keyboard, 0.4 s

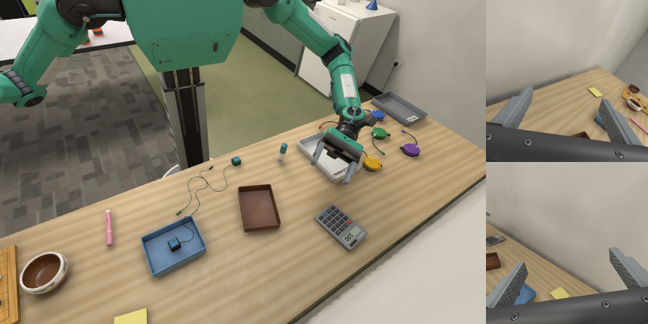R -481 274 277, 86 12 -49, -41 -40 -82, 110. L 265 482 404, -48 14 -87, -86 -27 43, 89. Camera 1542, 4 75 66, 100 -6 0

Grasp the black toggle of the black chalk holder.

L> a57 f15 w41 i2 e1 l2 x58
